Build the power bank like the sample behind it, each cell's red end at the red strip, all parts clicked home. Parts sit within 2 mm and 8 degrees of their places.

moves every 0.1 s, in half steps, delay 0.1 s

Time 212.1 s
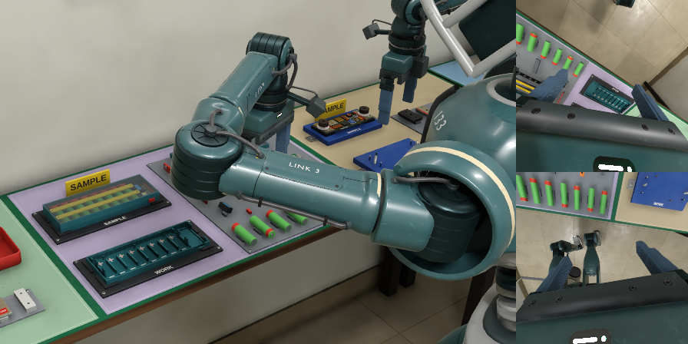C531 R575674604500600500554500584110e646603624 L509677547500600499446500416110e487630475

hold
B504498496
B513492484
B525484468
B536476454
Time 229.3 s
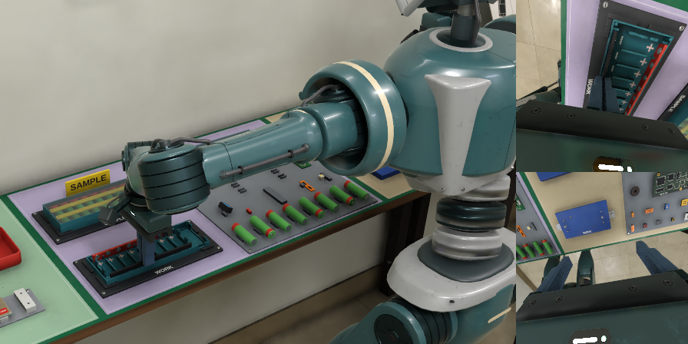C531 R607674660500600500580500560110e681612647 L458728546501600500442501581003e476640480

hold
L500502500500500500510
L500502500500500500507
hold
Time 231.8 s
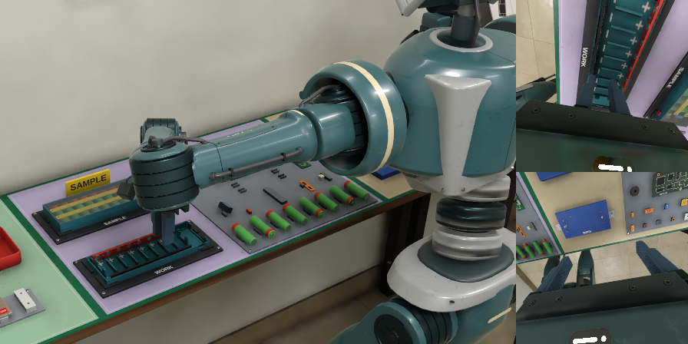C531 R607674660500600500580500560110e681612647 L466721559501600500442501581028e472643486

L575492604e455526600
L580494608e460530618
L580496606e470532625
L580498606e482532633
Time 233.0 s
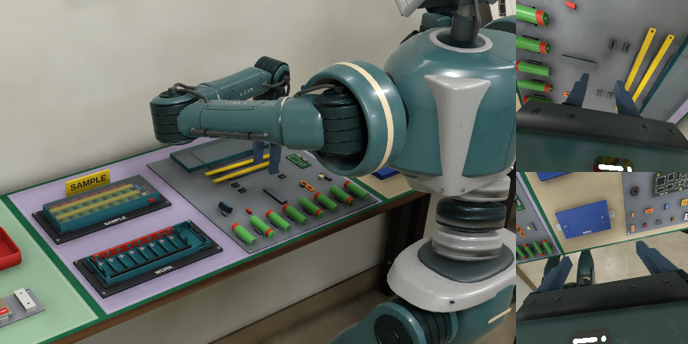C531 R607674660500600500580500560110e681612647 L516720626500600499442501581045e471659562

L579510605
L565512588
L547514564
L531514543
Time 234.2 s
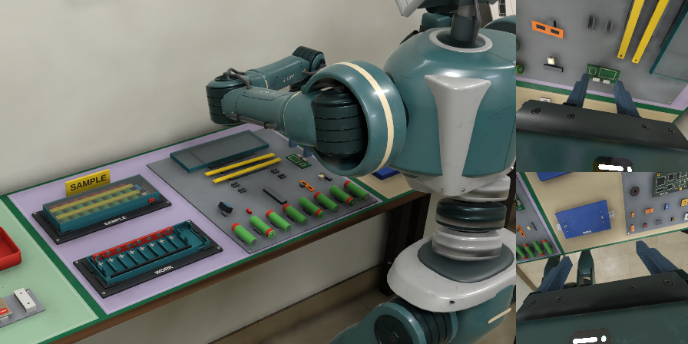C531 R607674660500600500580500560110e681612647 L535725651501600500442501581042e494663588

L499528502
L500526500
L501516498
hold
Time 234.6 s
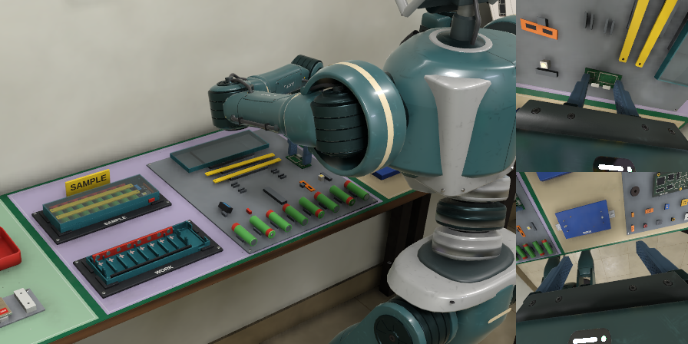C531 R607674660500600500580500560110e681612647 L535730651501600499442501581042e495665588

hold
L498500499500500500460
hold
hold
hold
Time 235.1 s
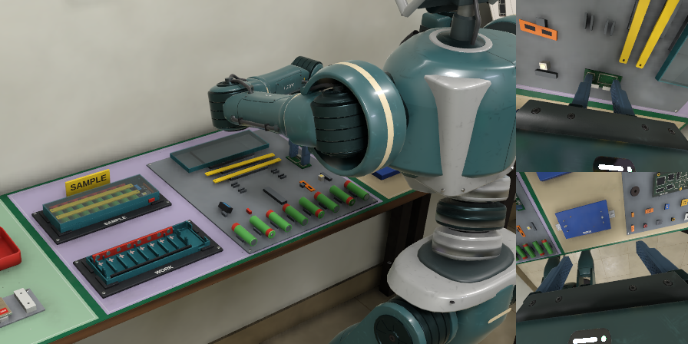C531 R607674660500600500580500560110e681612647 L535730651500600500442501581033e495665587

hold
hold
L499478502
L498458499
L489456486
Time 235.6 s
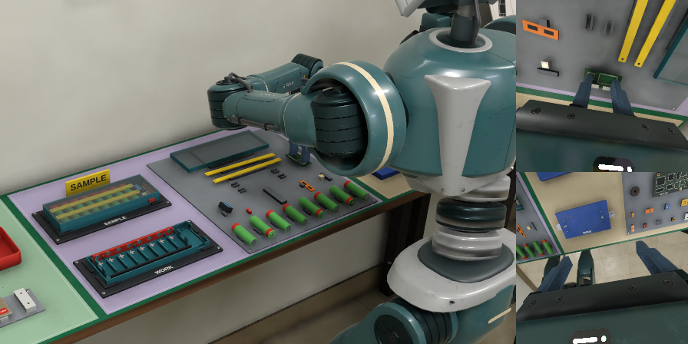C531 R607674660500600500580500560110e681612647 L534726651500600500442501581032e494663588

L478468467
L465478448
L453484431e436486443
L440488416
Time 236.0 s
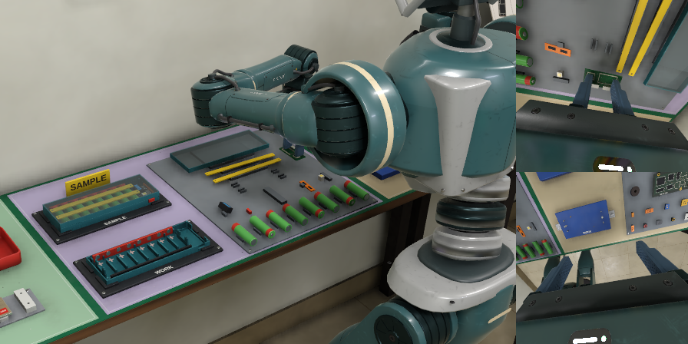C531 R607674660500600500580500560110e681612647 L527721641500600500442500581032e483661579

L433490407
L431492403
L431494403
L431498403
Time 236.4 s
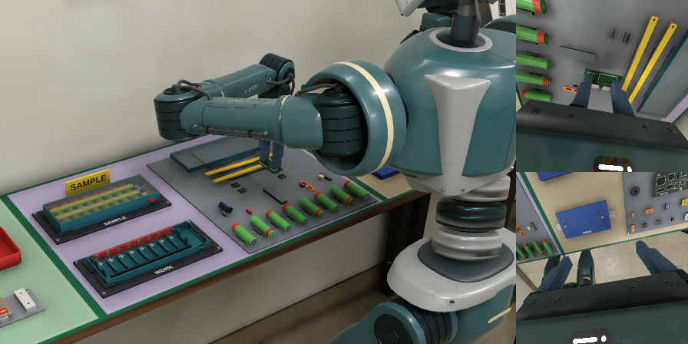C531 R607674660500600500580500560110e681612647 L515719624501600500442500581032e472659565

L430500401
L432500404
L432502404
L431504403
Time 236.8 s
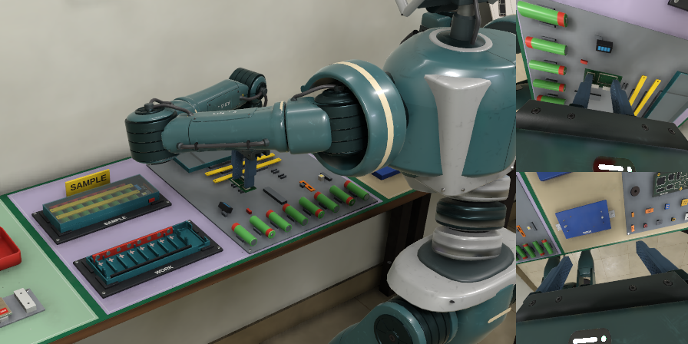C531 R607674660500600500580500560110e681612647 L500719603501600500442501581032e463657541

L429504402e496474377
L431506403e506470379
L434510405e515468388
L444512421e519476407
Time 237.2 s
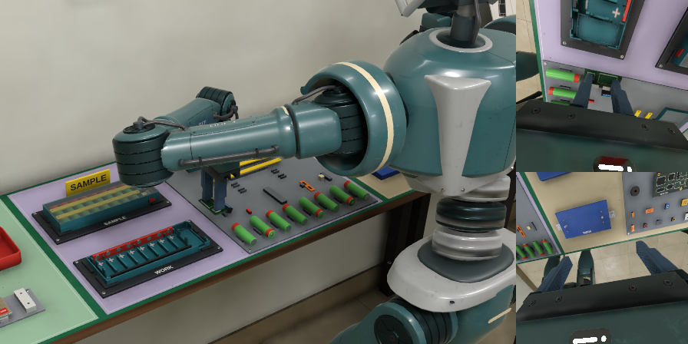C531 R607674660500600500580500560110e681612647 L484720580501600500442501581032e463650509

L458512443
L473512463
L482512476
L492508489
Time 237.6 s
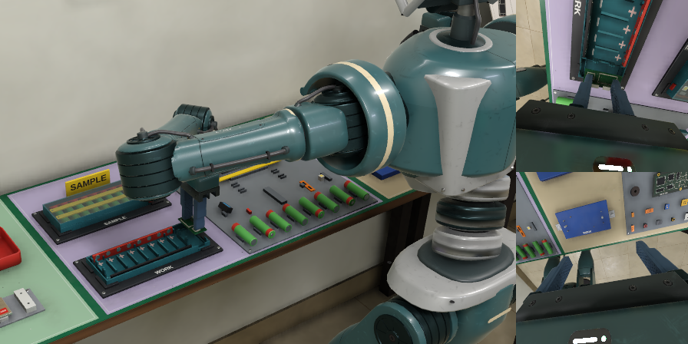C531 R607674660500600500580500560110e681612647 L477723571501600500442501581032e466648499

hold
hold
hold
L500510500
L500518500
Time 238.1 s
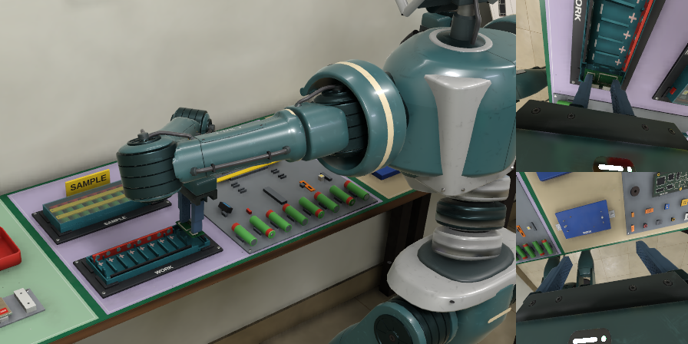C531 R607674660500600500580500560110e681612647 L477723571501600500442501581032e466648499

L502522501
L502520501
L500518500
L498514499
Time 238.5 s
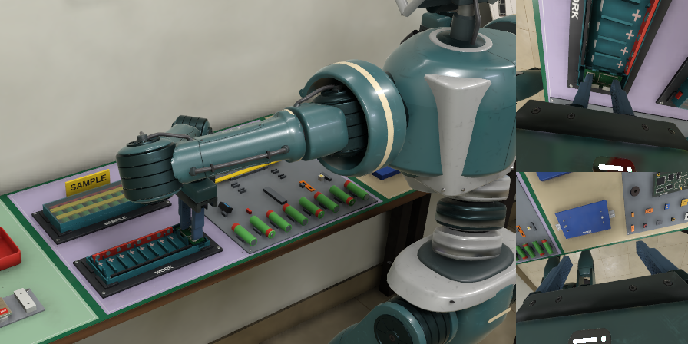C531 R607674660500600500580500560110e681612647 L477728571501600499442501581032e466649500

L500508500
hold
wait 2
L500508500
L500516500
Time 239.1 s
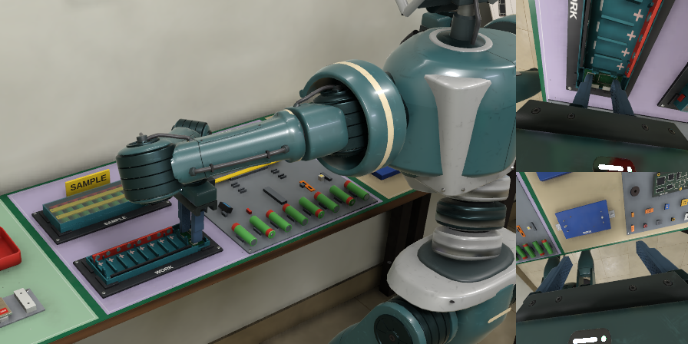C531 R607674660500600500580500560110e681612647 L477729571501600500442501581032e466650500

L500526500
L500534500
L501534498
L500534500
